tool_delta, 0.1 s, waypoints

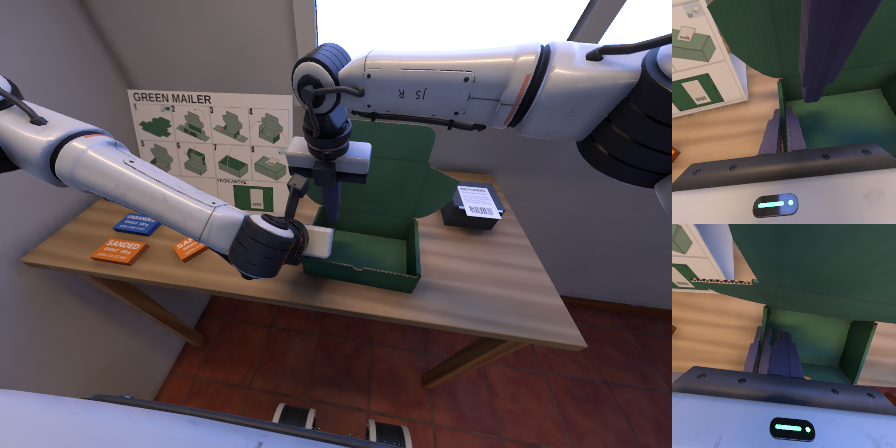R -6 336 341, 3 99 12, 98 -1 -20, 0. L -49 393 343, 14 70 70, 98 0 -20, 9. Base. Head 8 47. Camera 1245, 0 73 68, 100 0 0

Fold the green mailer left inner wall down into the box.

R500465519500497500500 L498500502499499500499 B500500500 E499498
